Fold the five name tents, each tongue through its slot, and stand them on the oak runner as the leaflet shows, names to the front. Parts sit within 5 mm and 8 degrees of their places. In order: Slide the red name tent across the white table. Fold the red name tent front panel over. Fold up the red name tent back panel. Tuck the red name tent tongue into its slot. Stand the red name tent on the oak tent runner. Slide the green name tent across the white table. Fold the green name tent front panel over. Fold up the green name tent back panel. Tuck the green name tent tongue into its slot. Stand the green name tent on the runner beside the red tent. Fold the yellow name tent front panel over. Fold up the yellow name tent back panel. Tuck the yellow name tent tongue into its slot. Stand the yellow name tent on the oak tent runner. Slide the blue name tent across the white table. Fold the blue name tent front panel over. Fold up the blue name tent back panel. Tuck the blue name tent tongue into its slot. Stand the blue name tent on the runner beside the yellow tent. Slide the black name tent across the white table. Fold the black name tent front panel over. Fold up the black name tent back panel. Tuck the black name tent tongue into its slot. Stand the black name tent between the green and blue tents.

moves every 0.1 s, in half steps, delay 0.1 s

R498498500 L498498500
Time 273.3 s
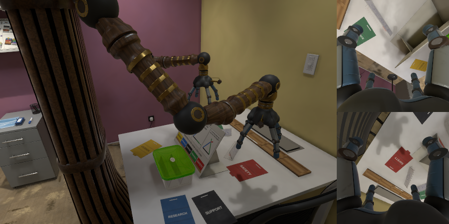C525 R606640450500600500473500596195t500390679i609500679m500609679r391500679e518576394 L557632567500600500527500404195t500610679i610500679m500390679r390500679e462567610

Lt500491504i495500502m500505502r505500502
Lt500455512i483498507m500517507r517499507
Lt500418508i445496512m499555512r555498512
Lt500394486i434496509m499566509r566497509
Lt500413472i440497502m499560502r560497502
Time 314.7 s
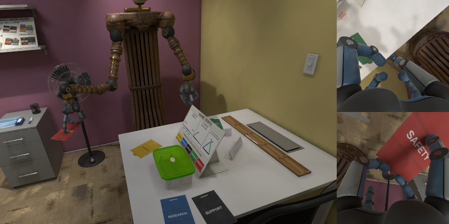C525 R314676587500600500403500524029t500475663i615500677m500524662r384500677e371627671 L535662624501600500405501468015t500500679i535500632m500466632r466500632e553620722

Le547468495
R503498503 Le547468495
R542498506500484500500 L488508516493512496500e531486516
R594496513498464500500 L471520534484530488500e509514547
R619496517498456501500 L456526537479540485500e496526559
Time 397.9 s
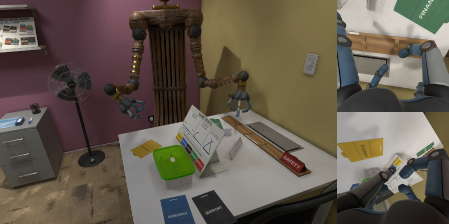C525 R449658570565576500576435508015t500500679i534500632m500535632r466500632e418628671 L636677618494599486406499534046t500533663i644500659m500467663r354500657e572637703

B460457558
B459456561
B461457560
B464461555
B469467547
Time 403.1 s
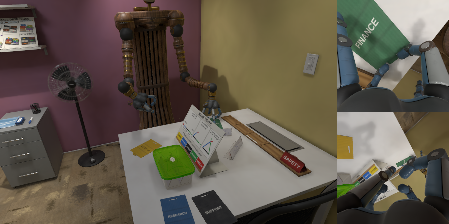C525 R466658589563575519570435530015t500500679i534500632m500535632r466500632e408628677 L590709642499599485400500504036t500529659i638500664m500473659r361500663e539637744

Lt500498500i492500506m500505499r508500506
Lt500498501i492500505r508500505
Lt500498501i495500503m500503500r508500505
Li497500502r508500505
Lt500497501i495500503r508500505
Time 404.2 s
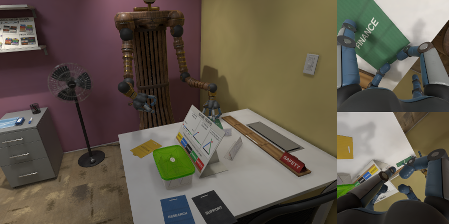C525 R466658589563575519570435530015t500500679i534500632m500535632r466500632e408628677 L590709643499599485400500504030t500526660i621500675m501477659r383500677e539637744

L498478500513500499500t500496499i496500501m500506497
L498468500515500499500t500497499i497500501m500504498r501500500
L500462500516500500500t500498499i497500501m500503499
L500462500515500499500i501500500m500502499r498500499
L500474500508500500500i501500500m500503499
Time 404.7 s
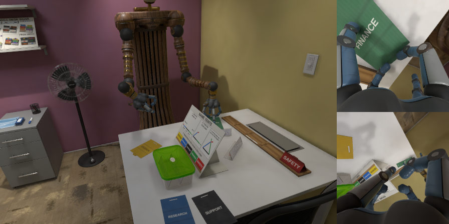C525 R466658589563576519570435530015t500500679i534500632m500535632r466500632e408628677 L590701643500600498400500504030t500526661i617500676m500476660r385500677e543634737

Lm500502499
Lt500498499i502500499r497500498
Li503500498r496500498
Lt500497499i504500498m500504499r495500497
Re509498496 Lt500495497i502500499m500507496r498500499
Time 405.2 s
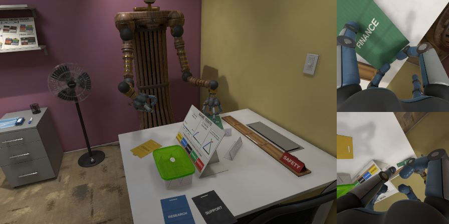C525 R466658589563576519570435530015t500500679i534500632m500535632r466500632e408628677 L590700643500600500400500504030t500525661i620500675m500476661r380500675e543634736

Re517498498 Li498500501m500508495r501500501
Re521498499 Lt500494497i496500502m500509495r504500502
Re521498497 Li496500502r504500502
Re521498497 Li497500501r504500502
Re521498497 Lt500494496i497500501
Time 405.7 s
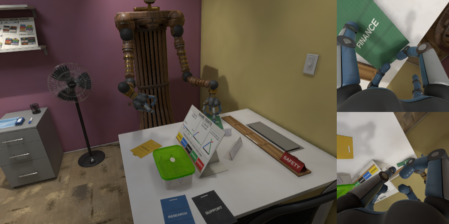C525 R466658589563575519570435530015t500500679i534500632m500535632r466500632e413628678 L590700643500600500400500504029t500525662i618500676m500476662r382500676e543634736

R502502509502506500500 L500490502
R511516531507526496500 L500466502
R520530554510546492500 L500444502
R523532565512552493500 L500432502t500493495m500511493e516494492
R523532565513552491500 L496430499502508500500t500492494m500513491
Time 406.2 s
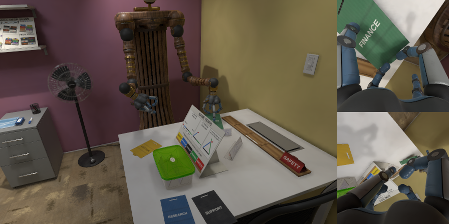C525 R470662597568573507572431508015t500500679i534500632m500535632r466500632e413635696 L590691643500600500400500504029t500525662i616500677m500476662r384500677e544634736

R524534561513552491500 L485430492502526500500t500490493m500515489
R523536559513552491500 L465438483502542500500t500489492m500517488
R524534561513552491500 L440460469502548500500t500488491m500519486
R524534561513552491500 L420482458500552500500t500487490m500521485
R524534561513552491500 L409494453500552500500
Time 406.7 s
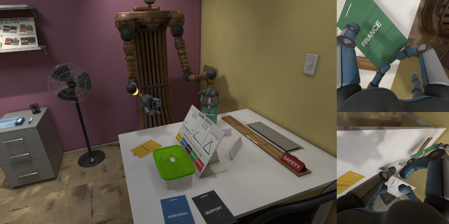C525 R477672612571568481560428465015t500500679i534500632m500535632r466500632e407640730 L580676637500600500407500536029t500525662i616500677m500476662r384500677e545632732

R526534562513552491500 L405498452500552502500t500486490
R526534562513552491500 L405500452500552502500
R526534562511552490500 L407498453500550500500
R526532562510550492500e481482580 L407498453500550502500
R527530560512550493500e490482567 L410502454500550502500
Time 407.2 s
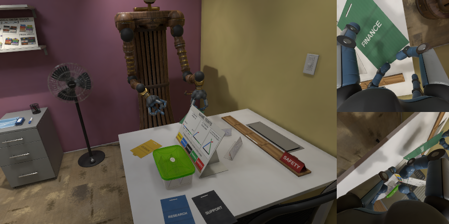C525 R484681628560567456528431433015t500500679i534500632m500535632r466500632e400636757 L554676624501600501436500577029t500525662i616500677m500476662r384500677e543630724

R526530556510548492500 L416510455500546502500
R525528551510544492500e519482556 L422518458498542501500
R518518535507530496500e515490532 L446542475498528501500
R507506514 L476568490498512501500
L494574499
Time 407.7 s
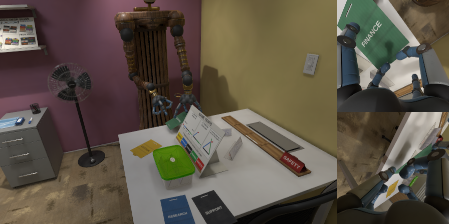C525 R489688639545568443497437422015t500500679i534500632m500535632r466500632e403633768 L534683614501600501468499595029t500525662i616500677m500476662r384500677e540627717

L500562502498500501500
L501554504
L501552504
L501552502e504498499
L500552502
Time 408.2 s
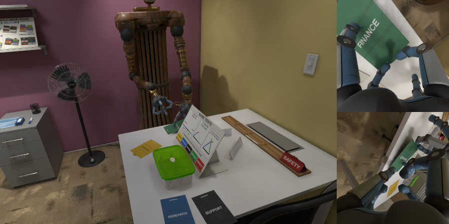C525 R489688639545569443497437422015t500500679i534500632m500535632r466500632e403633768 L534701614500600501469499595029t500525662i616500677m500476662r384500677e540628718

L500534502
Lt500487491m500520486
hold
hold
hold
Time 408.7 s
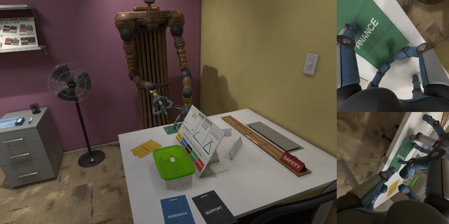C525 R489688639545568443497437422015t500500679i534500632m500535632r466500632e403633768 L534705614500600500469500595029t500525662i617500676m501476662r383500676e540627718

hold
R500500500
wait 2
Lt500489492m499517488
Lt500495497i499500500m500508496r501500500
Lt500501500i500500501m500499500r500500501
Li500500501r500500501
Lt500502500i499500500m500498500r501500500
L501512504t500503500i499500500m500497500r499500499
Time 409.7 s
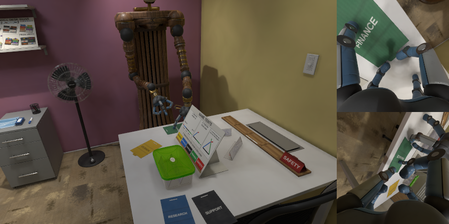C525 R489688639545568443497437422015t500500679i534500632m500535632r466500632e403633768 L534705614500600500469500595030t500525662i619501676m501476662r382501677e540627718

Lt500505500m500494500
Lt500508503i511499494m500489504r492499496
Lt500511509i522499487m500485511r483499491
Lt500513515i519499488m499485516r481499489
Li513499490r475499481
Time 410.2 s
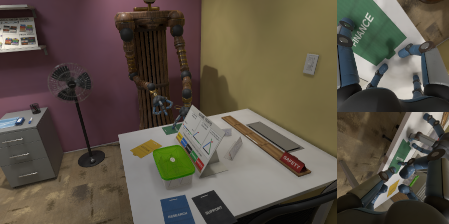C525 R489688639545569443497437422015t500500679i534500632m500535632r466500632e403633768 L534706614501600500469500595054t500537669i637500665m501463669r370500670e540627718

Lt500509508i507500494m499489509r487500489
R502500500 Lt500510505i504500497m499487507
Lt500511504i505500496m499485507r498500498
Lt500511503m499483507
Lt500511503m499481508
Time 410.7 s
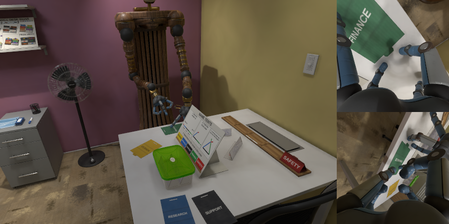C525 R490688639545568443497437422015t500500679i534500632m500535632r466500632e403633768 L534704614500600499469501595054t500538675i645500659m500464675r357500660e540627718

Lt500512503i502500498m499479507r497500497
Lt500511504m499477508
Lt500510504m499475507
Lm499473507
Lt500509504m499472507
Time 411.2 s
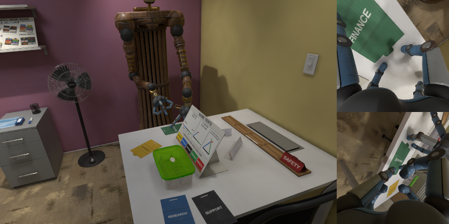C525 R489688639545568443497437422015t500500679i534500632m500535632r466500632e403633767 L534704614500600499469501595063t500544676i644500659m500461677r356500660e540627718

Lt500509504m499473506
L501518506t500508504m499473506
L504496509
L512464511t500508504m499477505
L517436508t500498499i502500498m500502499r498500498
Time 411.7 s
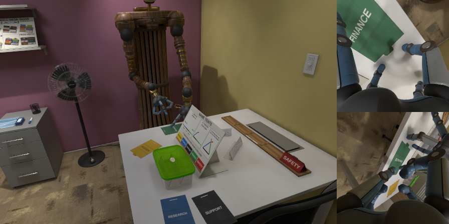C525 R490688639545569443498437422015t500500679i534500632m500535632r466500632e403633768 L535702615500600499469501595093t500551680i644500659m499439683r356500660e540628719

L517422508t500489496i499500500m501527493r500501500
L508446508t500494498i502500498m501512496r497500497
L503478505m500507498
L500496502
Li505500496m500502500r495500496
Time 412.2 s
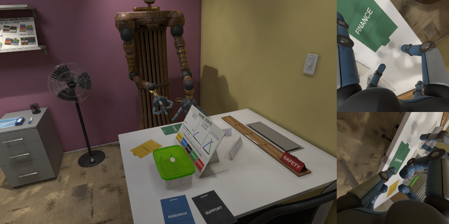C525 R490688639545568443498437422015t500500679i534500632m500535632r466500632e403633768 L538690615500600500468500595073t500545678i642500661m500453679r357500661e541628720

Li505500496
Li503500497r498500498
hold
L498498501
Li503500497
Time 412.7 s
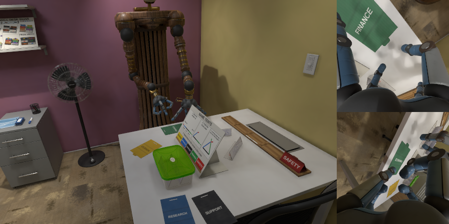C525 R490688639545569443498437422015t500500679i534500632m500535632r466500632e403633768 L538690615500600500468500595072t500545679i644500660m500454679r354500658e541628719

hold
hold
Lt500498501i501500499m500501501r502500502
Lt500486502i485499512m500503504r520499515
Lt500460499i445497529m500505508r563498532
Lt500441487i417496528m500512509r586497530
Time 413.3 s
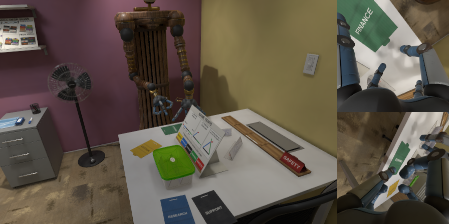C525 R490688639545569443498437422015t500500679i534500632m500535632r466500632e403633768 L537690615500600500468500595053t500527681i623498675m500455684r378499675e541628719

Lt500443477i414496516m499512506r589497515
Lt500466482i443498503m499509502
Li470499498m500506500
Lt500498498i491500498m500504499r511500498
Lt500500499i484501491m500511493r515501491
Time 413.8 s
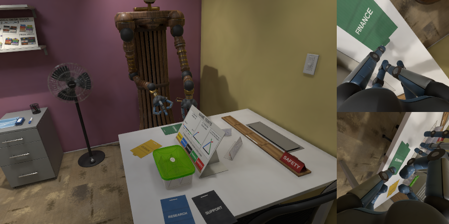C525 R490688639545569443498437422015t500500679i534500632m500535632r466500632e403633768 L537690615500600500468500595000t500473662i536495690m499465690r466496690e541628719

Lt500515511i491503476m501509476r507503474
Lt500518513i499505454m501501454r498503455
Lt500524516i507504454m501495451r487502455
Lt500522514i511502473m501500465r490501474
Lt500509505m500496485r493501492
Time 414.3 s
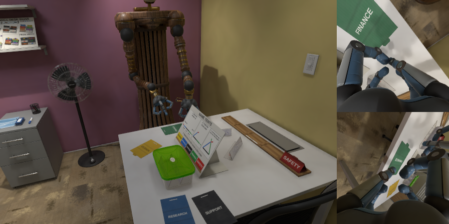C525 R490688639545569443498437422015t500500679i534500632m500535632r466500632e403633768 L537690615500600500468500595009t500497677i529500637m500469638r470499637e541628719

Lt500503502i506500497m500497494r496501496
Li503500496r497500496
R510502486 L505482505498504500500t500501500m500499499
R533508450498498500500 L517444516494514499500t500502500
R552514422 L535426533492520498500t500501500
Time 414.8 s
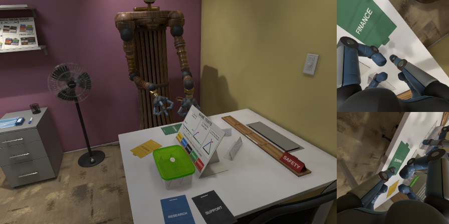C525 R493689634546568443498436423015t500500679i534500632m500535632r466500632e405635762 L539684617500600498473502596015t500500679i534500632m500466632r466500632e542629722

R558520415500498500500 L563450554492522500500
R546530429 L583480572494522501500t500499500
R526546461500498498500 L592496580494522501500
R509548490 L590498579492522500500
R500526502 L590498579492520500500
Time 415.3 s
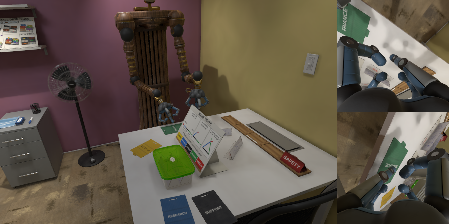C525 R503700618547568443499437423015t500500679i534500632m500535632r466500632e410639743 L561677634498599489494511599015t500500679i534500632m500466632r466500632e540636740

R498506501 L592500580494520499500
L592500578494520499500
L591500576494520501500
L590500578494520501500
L590500578494520499500
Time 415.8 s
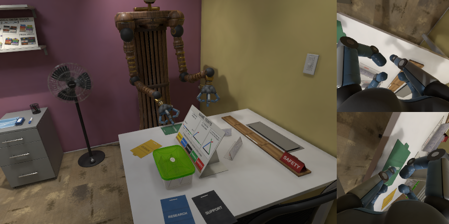C525 R503701618547568443499437423015t500500679i534500632m500535632r466500632e410639742 L587677655494598482514519597015t500500679i534500632m500466632r466500632e537638752

L588500579494520501500
L590498578492518500500
L591498576492520500500
L583498574492524500500
L572498569489532503500
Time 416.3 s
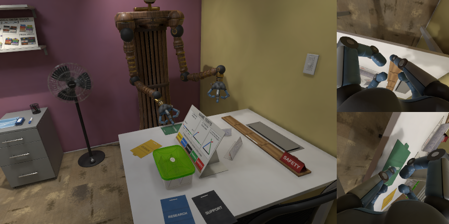C525 R503700618547568443499437423015t500500679i534500632m500535632r466500632e410639742 L612677675488596475534527590015t500500679i534500632m500466632r466500632e541638755

L539498544486538505500
L476498496486538505500
L424498457490534508500
L404498438492526506500
L401498435494522507500
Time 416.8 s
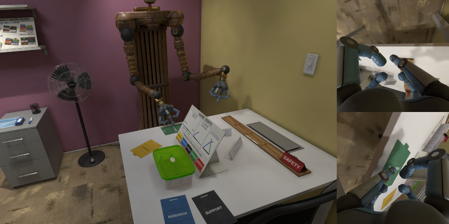C525 R503700618547568443499437423015t500500679i534500632m500535632r466500632e410639742 L604677672473592471558540571015t500500679i534500632m500466632r466500632e542638755

L403498435494520507500
L404498436494520507500
L403500435494520507500
L403500435494520509500e500500492
L403500435492520508500
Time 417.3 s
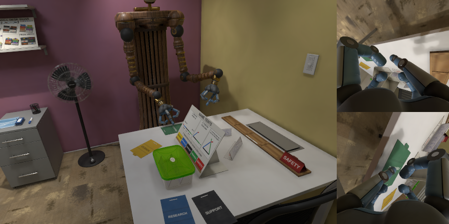C525 R503700618547568443499437423015t500500679i534500632m500535632r466500632e410639742 L576677654462588473568547556015t500500679i534500632m500466632r466500632e539638752

L405498434492520506500
L403498433494520507500
L403498435492520506500
L403498435492520508500
L405502434492520508500
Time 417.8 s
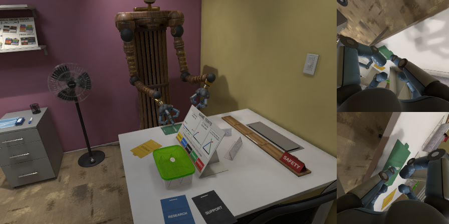C525 R503700618547568443499437423015t500500679i534500632m500535632r466500632e410639742 L549677636451584477575554539015t500500679i534500632m500466632r466500632e541637746

L406514436492520506500
L421534446494516507500
L452566468495508505500
L481586487496502501500
L494584499
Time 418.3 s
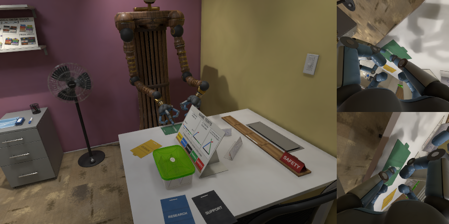C525 R503701618547568443499437423015t500500679i534500632m500535632r466500632e409639742 L531691625445581481576558527015t500500679i534500632m500466632r466500632e543635739

L501562502
L503530503
L501508502
hold
hold
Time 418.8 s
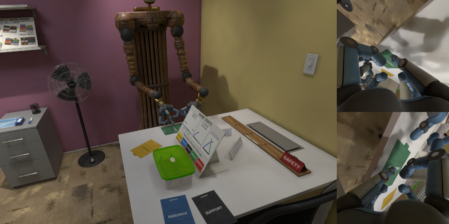C525 R503700618547568443499437423015t500500679i534500632m500535632r466500632e409639742 L531700625445581480576559527015t500500679i534500632m500466632r466500632e542635739

R501518502500500502500 L494510499500500500500
R503534503 L488522497
R501526502 L486524497
R497512503t500502498 L488518497
Rt500499500 L486508497
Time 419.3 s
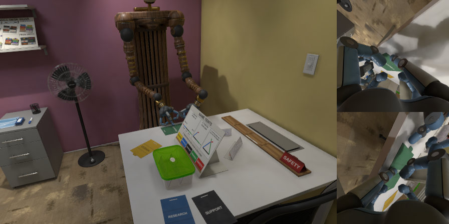C525 R504705619546568443499436423009t500506676i534500632m500535632r466500632e410639741 L529705624445581481576559527013t500498678i534500632m500466632r466500632e542635738

Rt500497501 L484502496
Rt500492504 L483502496t500502501
Rt500490505 L484500496
Rr499499501 L486494497t500503501
Rt500489506 L488488497t500504501
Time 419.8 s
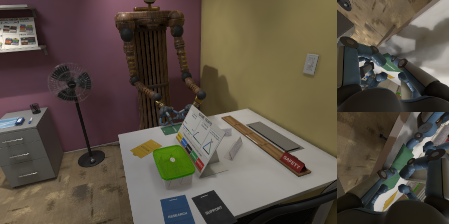C525 R503705618546568443499436423010t500505675i534500632m500535632r466500632e410639741 L526704623445581480576558527014t500500679i534500632m500466632r466500632e541635737

L490488500t500502501
Rt500489507 L490488500
Rt500488507 L492486500500504500500t500499499
Rt500487507 L492482498500506502500t500495497
Rt500489505 L490480498500508502500e515494489
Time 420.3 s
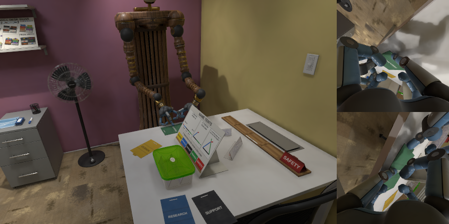C525 R503705618546568443499436423011t500504677i534500632m500535632r465500632e410639741 L525701622445581482577558526021t500506681i534500632m500466632r466500632e542634737

Rt500487506 L488478497500510500500t500496498
Rt500485507 L486476497500508500500t500496498
R499504504 L486476497500508502500t500496498
R499504504t500486507 L487478495500508502500t500498499
R499504504 L489482495500508500500
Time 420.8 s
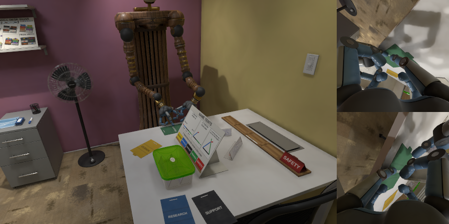C525 R503704618546568443499436423013t500502677i534500632m500535632r465500632e410639741 L521695621443581486579559519015t500500678i534500632m500466632r466500632e544633734

L504492501500508500500
R501504506 L521506507500508500500
R501504506t500489506 L532522512500508500500
L535534510500508500500
Rt500489506 L516536500500508500500
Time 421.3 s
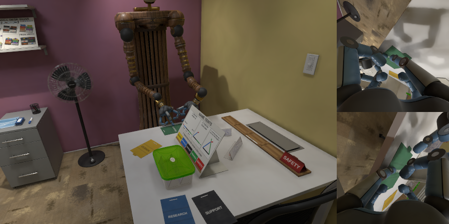C525 R503704618546568443499436423015t500500679i534500632m500535632r465500632e410639741 L527699623442581490580559513015t500500678i534500632m500466632r466500632e547632731

Rt500488506 L496532493500508500500
L491520494
Rt500489505
L498498501
hold
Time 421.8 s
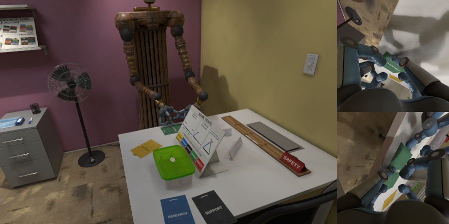C525 R503704618546568443499436423015t500500679i534500632m500535632r465500632e410639742 L526704621442581493580559510015t500500678i534500632m500466632r466500632e548630728

R499502504t500486506 L498494501
R499472504 L500464502500494500500
R499440504t500488505 L500430502500486500500
R498422501502500500500t500499501 L499416504500484500500
R498422501t500510496 L499418506500484500500
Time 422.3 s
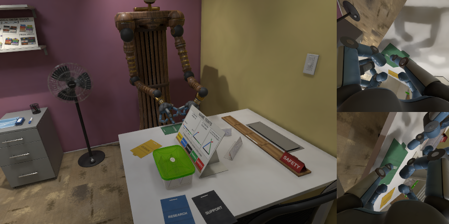C525 R503693619546568444499437423027t500488684i534500632m500535632r465500632e409639743 L526691622443581487579559517015t500500678i534500632m500466632r466500632e546632733

R496430499t500511495 L512428511500482500500
R494450499t500508496 L522446520500484500500
R496496501 L519492517500490502500
R498538501 L510540509
R498558501 L503560503
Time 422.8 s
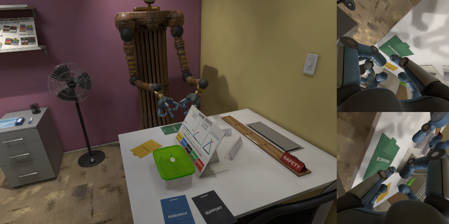C525 R503687619546569444499437422015t500500679i534500632m500535632r465500632e409639743 L530684624444581480576559526015t500500678i534500632m500466632r466500632e543635739

R498558501 L500560502
R497558503 L498560501
R497552503 L498554501500498498500
R500532502 L500532502
hold
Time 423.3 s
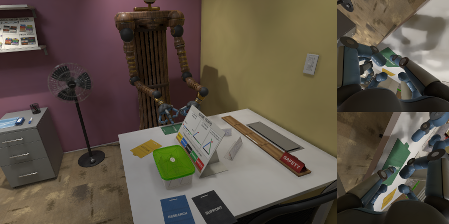C525 R502701619546569444499437422015t500500679i534500632m500535632r465500632e409639742 L530699624444581481576559527015t500500678i534500632m500466632r466500632e543635738

hold
hold
R498498501
hold
R499500504 L499502504
R502502507500502498500 L502508507500502500500
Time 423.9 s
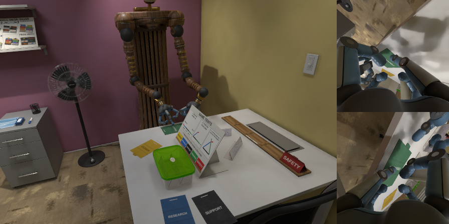C525 R502701619546569444499437422015t500500679i534500632m500535632r465500632e409639742 L531700625445581481577559527015t500500678i534500632m500466632r466500632e542635739

R502508507 L501514506
R499520504500502500500 L492516500
R498524501 L486516497
R498514500 L486516497
Rt500496502 L486514497
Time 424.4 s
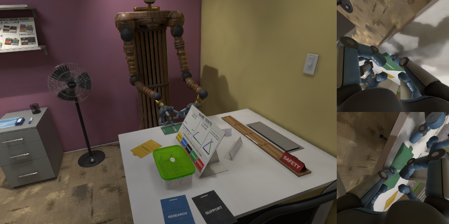C525 R503705620546568443498437422011t500504676i534500632m500535632r465500632e409639742 L529704625444581481577559526015t500500678i534500632m500466632r466500632e542635738

R498506501t500494503 L484506496
Rt500493504 L483502496t500501501
Rt500492504 L483500496t500502502
Rt500491505 L486496497t500503502
Rt500490505 L488490499t500504503
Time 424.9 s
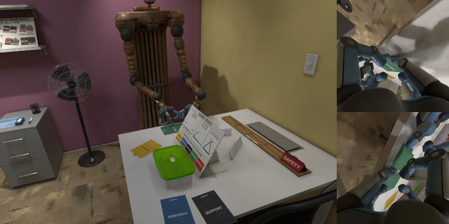C525 R503705619546568443498437423010t500505676i534500632m500535632r466500632e410639742 L526704623445581481577558526013t500498678i534500632m500466632r466500632e542635737

Rt500490506 L488488499t500503502
Rt500489506r501501500 L490490500t500502501
Rt500487507 L492488500500502502500t500498499
Rt500488506 L492486500500506502500t500497498
Rt500486507r500499500 L490482500500508500500
